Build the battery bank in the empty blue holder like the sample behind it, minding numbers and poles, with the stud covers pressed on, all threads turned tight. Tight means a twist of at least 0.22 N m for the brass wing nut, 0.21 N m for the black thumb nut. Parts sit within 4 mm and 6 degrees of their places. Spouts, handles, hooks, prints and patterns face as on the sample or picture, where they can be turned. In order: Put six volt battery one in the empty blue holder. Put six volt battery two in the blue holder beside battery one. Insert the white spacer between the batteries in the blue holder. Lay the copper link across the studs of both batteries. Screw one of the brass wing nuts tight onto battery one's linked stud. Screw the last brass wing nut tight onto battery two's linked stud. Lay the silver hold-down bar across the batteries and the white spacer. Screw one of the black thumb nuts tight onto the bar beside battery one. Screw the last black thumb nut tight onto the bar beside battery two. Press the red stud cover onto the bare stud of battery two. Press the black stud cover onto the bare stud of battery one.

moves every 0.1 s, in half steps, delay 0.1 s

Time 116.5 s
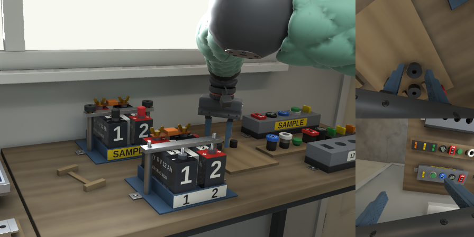C517 R632516577500600500437500422110e754481602 L533594509500600500402500521041e527501387

L500500497
L500498497500500500460
hold
hold
hold
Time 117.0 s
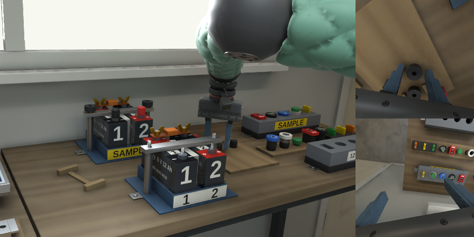C517 R632516577500600500437500422110e754481602 L533594509500600500402500521035e527502387

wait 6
L501496499
hold
L501496499
hold
hold
L500482497e501496510
L500462494501496499500e503484506
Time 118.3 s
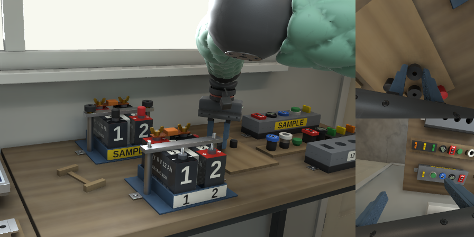C517 R632516577500600500437500422110e754481602 L533594509500600500402500521028e527502388

L493436484500482500500
L485418470500466500500
L468418450500440500500e503470455
L458432432500416500500e505470442
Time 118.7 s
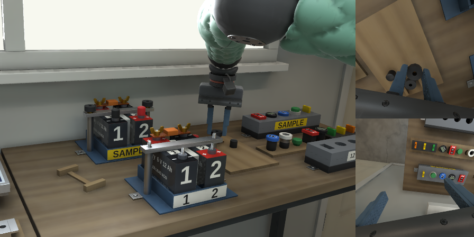C517 R632516577500600500437500422110e754481602 L531582506500600500400500508028e528495383

L452444421500402500500e506476432
L450454418500396500500e506488432
L448458419500396500500e507492434
L450458418499396499500e510488436
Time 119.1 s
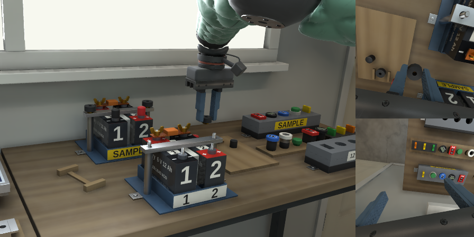C517 R632516577500600500437500422110e754481602 L521570491500600500418500442028e530489366

L450456418499394499500e512488438
L451458419500396500500e513490442
L450458418500396500500e514492444
L450456418500394500500e516494445
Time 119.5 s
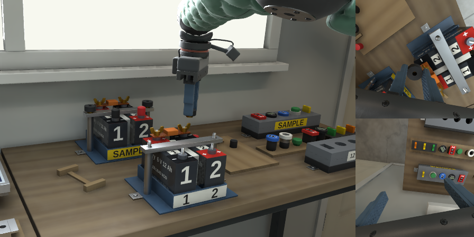C517 R632515577500600500437500422110e754481602 L510561473500600500483500402028e533486350

L451456419500394500500e516494451
L451462419500394500500e516496453
L450472418500394500500e514502455
L452492423499402499500e512506463
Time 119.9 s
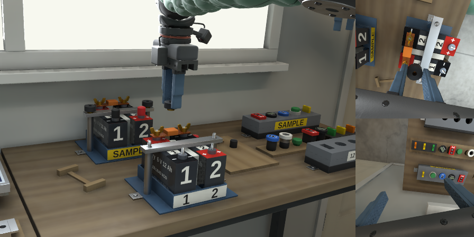C517 R632515577500600500437500422110e754481602 L498552454501600501565500424028e539485331

L465528442497424500500
L479556465499452501500
L490558482499476501500
L497538494
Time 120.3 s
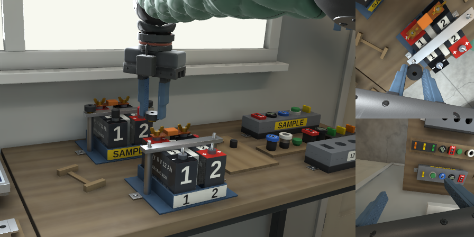C517 R632515577500600500437500422110e754481602 L491558443501600500593499463028e540488327

L503518500
hold
hold
hold
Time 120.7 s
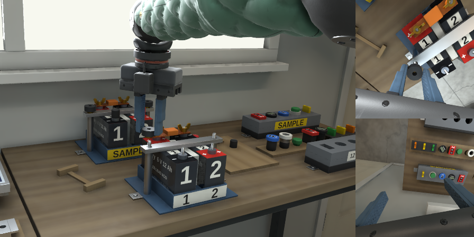C517 R631515577500600500437500422110e754481602 L491564442501600500594499466028e539490326

hold
hold
L504496501
L506496503
hold
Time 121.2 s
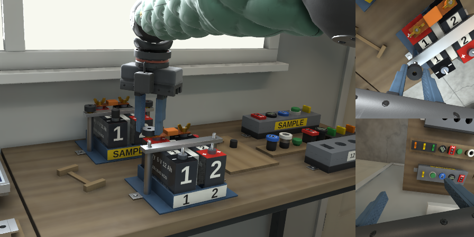C517 R631515577500600500437500422110e754481602 L491564442501600500594499466028e539490326

hold
hold
L503498500
L503502500
L501504501
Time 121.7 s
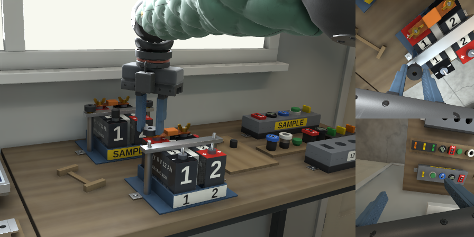C517 R632515577500600500437500422110e754481602 L491564443501600500594499466028e539490326

L501506501
L503506500
L504508499
L501508499
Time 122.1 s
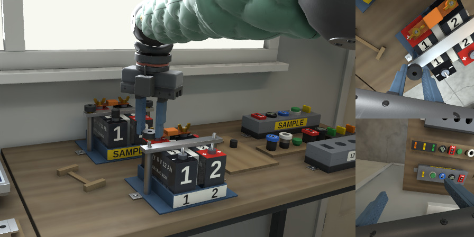C517 R632515577500600500437500422110e754481602 L491566443501600500594499465028e539491327

L501506499
L503506500
L503510500
Le494496517
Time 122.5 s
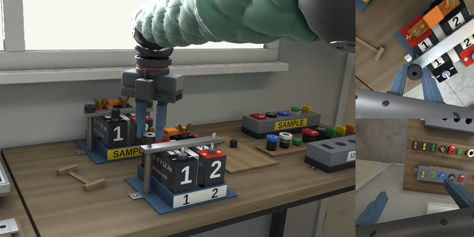C517 R632515577500600500437500422110e754481602 L491568443501600500594499466028e539492327

hold
hold
L503498500501544501500
L503498500501590501500e493508513
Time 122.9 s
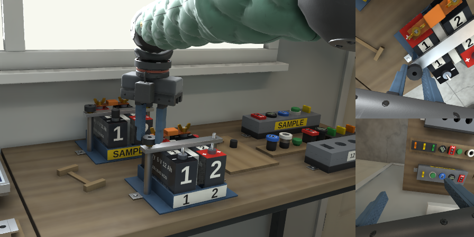C517 R632515577500600500437500422110e754481602 L491569443501600500594499466028e539491327

L503498500500608500500
L503498500500612500500e493508513
L504498499501612499500
L504498499500612500500e494506511
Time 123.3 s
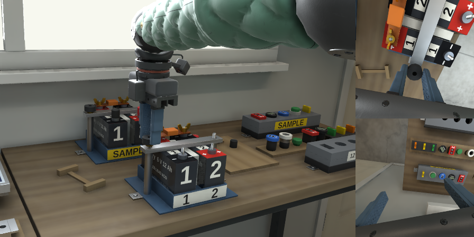C517 R632515577500600500437500422110e754481602 L491569443500600499538499408028e539493326

L504498499500610500500
L504498499500610500500e494506511
L504498499500610500500
L503498497500610500500e494506511
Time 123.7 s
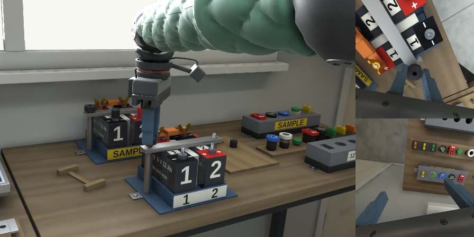C517 R632516577500600500437500422110e754481602 L491569442500600499468499405028e539494326

L503498497500612500500
L501498499500612500500e494506511
L501498499500610500500
L501498499500608500500e494504511
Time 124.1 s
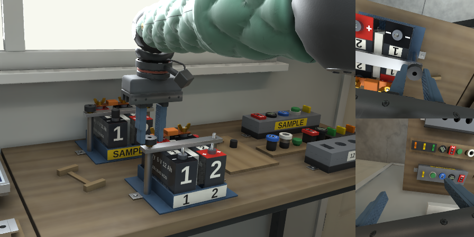C517 R632515577500600500437500422110e754481602 L491569442500600500409499458028e539496326

L501498499500610500500
L501498499500610500500e493504516
L501498499500608500500
L501498499500610500500e494506511
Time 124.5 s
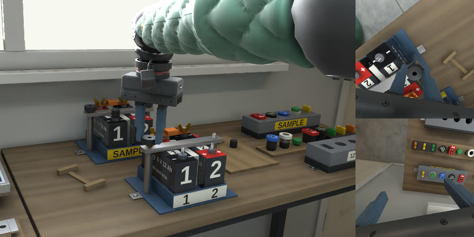C517 R632516577500600500437500422110e754481602 L491569442500600500407499537028e539497325

L501498499500610500500
L501498499499612501500e493504516
L501498499499610501500
L503498500500608500500e493504516
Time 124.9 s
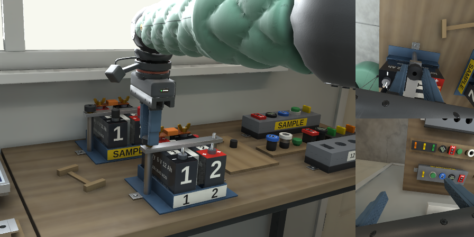C517 R632515577500600500437500422110e754481602 L491569442500600501464499593028e538498325

L503498500500610500500
L503498500499610501500e493502516
L503498500500610500500
L503498500500610500500e493504516
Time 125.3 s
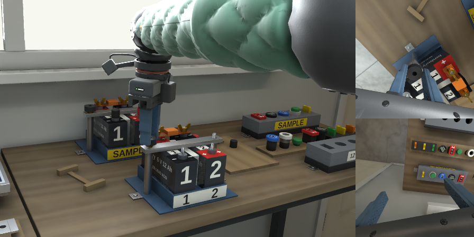C517 R632515577500600500437500422110e754481602 L491569443500600501542499591028e538499325

L503498500499582501500
L501498499500536500510
L501498499500510500508
hold
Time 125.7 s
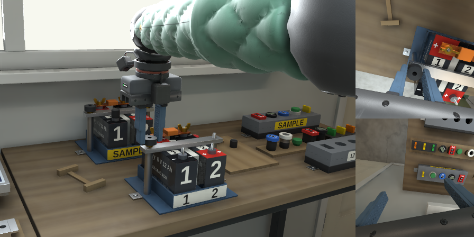C517 R632515577500600500437500422110e754481602 L491569443501600501585499553028e538500325

hold
hold
L503494500500470500500
L504494499500428500500e496494513
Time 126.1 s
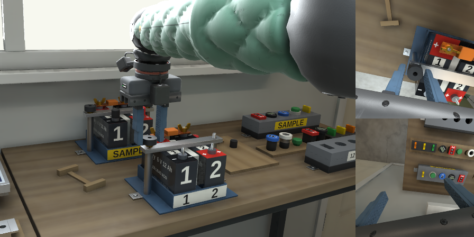C517 R631515577500600500437500422110e754481602 L491569442501600501585499553036e538500325

L504494499500400500500
L503494500499392501500e496494513
L503498500499392501500
L503496500500390500500e494492517
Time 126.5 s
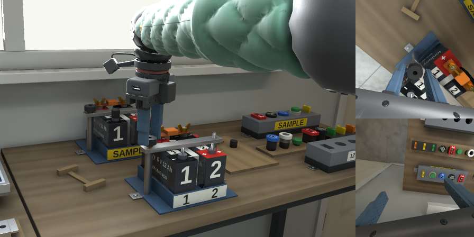C517 R632515577500600500437500422110e754481602 L491569442500600500536500593036e538499325

L503496500500390500500
L503496500500392500500e494492517
L503496500500392500500
L503496500500392500500
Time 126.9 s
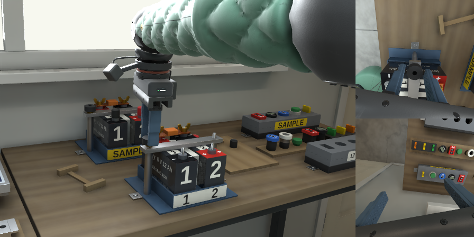C517 R632515577500600500437500422110e754481602 L491569443500600500448500585036e538497325

L503498497500390500500e493498518
L501498499500390500500
L503494500500388500500e494492517
L503496500500390500500
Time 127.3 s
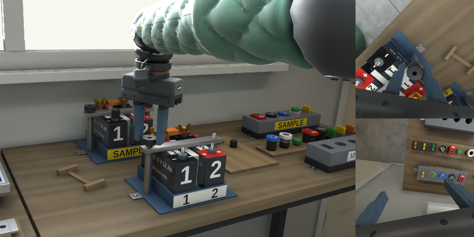C517 R632515577500600500437500422110e754481602 L491569442500600500405500530036e538497325

L503496500500390500500e496488516
L501498499500390500500
L501494499500390500500
L503496500500388500500e494494517
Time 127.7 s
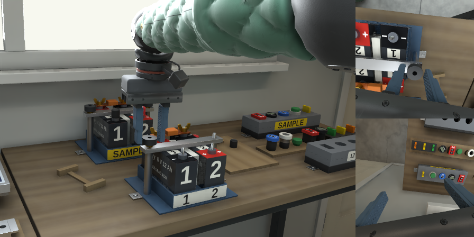C517 R632516577500600500437500422110e754481602 L491569442500600500412500452036e539495326

L503496500500392500500
L503496500500390500500e494492517
L503498500500390500500
L503496500500390500500e494494517
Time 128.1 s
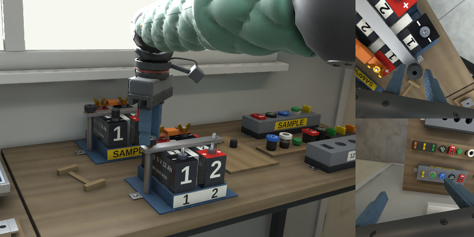C517 R632515577500600500437500422110e754481602 L491569442500600500476500403036e539494326

L503496500500418500500
L503494500500462500500
hold
hold
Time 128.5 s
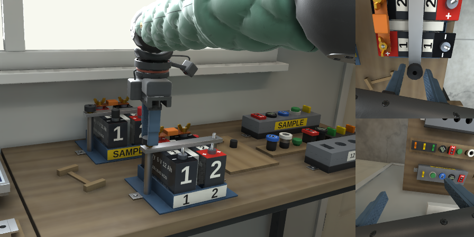C517 R632515577500600500437500422110e754481602 L491569443501600500533500406036e539493326

L501498499500502500463
hold
hold
hold
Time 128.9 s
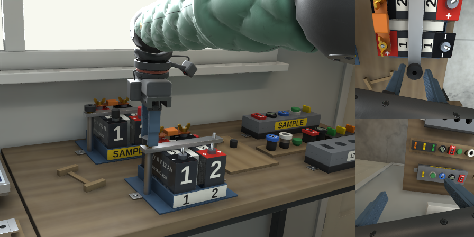C517 R632515577500600500437500422110e754481602 L491569442501600500533500405029e539493326

L504496499501510501500
L504496499500550500500e494500514
L504496499500590500500
L503496500500606500500e493504516
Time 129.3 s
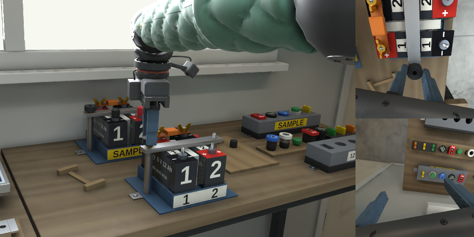C517 R632516577500600500437500422110e754481602 L491569442501600500518500402028e539493326

L504496499500610500500
L504496499500610500500e494506511
L503496497500608500500
L503496497500608500500e493504516
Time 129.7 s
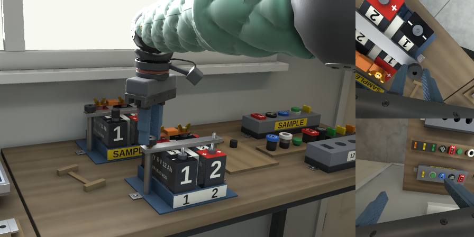C517 R631516577500600500437500422110e754481602 L491569443500600500434500425028e539495326

L503496497500610500500
L503496497500610500500e493504516
L501496499500610500500
L501496499500610500500e493504516
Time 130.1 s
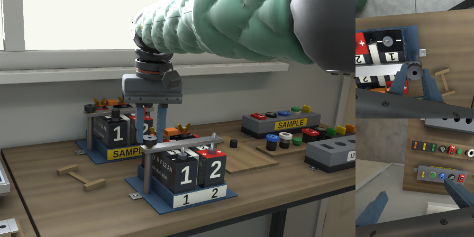C517 R632515577500600500437500422110e754481602 L491569443500600500401500487028e539496326

L501496499500610500500
L501496499500610500500
L501496499500608500500e494506511
L501496499500610500500
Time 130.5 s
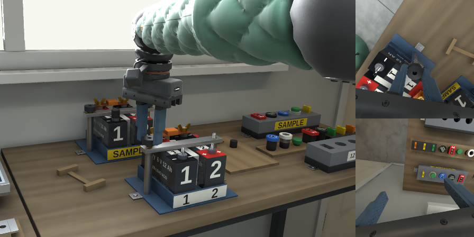C517 R632515577500600500437500422110e754481602 L491569443500600500422500563028e538498325

L501496499499608501500e493504516
L501496499500610500500
L501496499500612500500e493504516
L501496499501610501500
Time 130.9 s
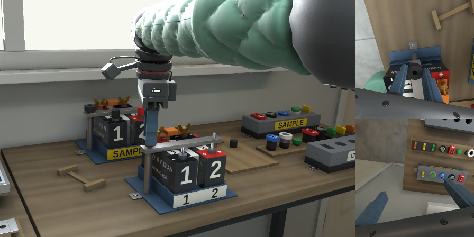C517 R632515577500600500437500422110e754481602 L491569443500600500493500600028e538499325

L501496499501608501500e494500514
L501496499501610501500
L503496500501600501500
L503496500501562501500
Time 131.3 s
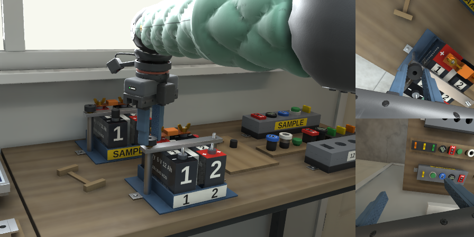C517 R632516577500600500437500422110e754481602 L491569442500600500567499574028e538499325

L503496500500520500510
L503496500500504500508
hold
hold
